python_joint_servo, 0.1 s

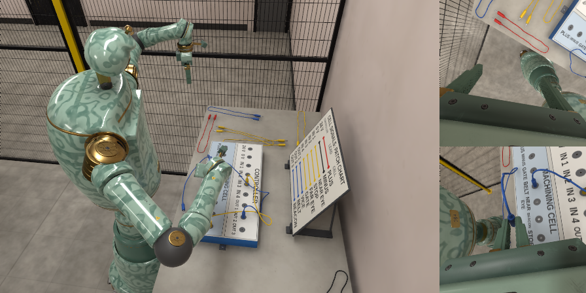R joints 69 56 -81 124 -98 64 -36, 335 -93 174, -14 65 -74, 95 -13 -29, 11. L joints -9 89 36 127 157 -139 92, 302 407 326, 0 0 -100, 0 -100 0, 110. Torso joints 408. Base. Camera 309 -888 1024, 7 74 -67, 99 -12 -2
right.servo_j([1.208, 0.975, -1.415, 2.163, -1.703, 1.122, -0.627])
right.gripper.move(0.011)
left.servo_j([-0.162, 1.559, 0.630, 2.209, 2.738, -2.429, 1.604])
left.gripper.move(0.110)
torso.move(0.408)
base.move(0.000, 0.000, 0.000)

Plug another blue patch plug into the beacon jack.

right.servo_j([1.060, 1.067, -1.354, 2.211, -1.726, 0.822, -0.627])
right.gripper.move(0.000)
left.servo_j([-0.162, 1.560, 0.629, 2.209, 2.736, -2.427, 1.602])
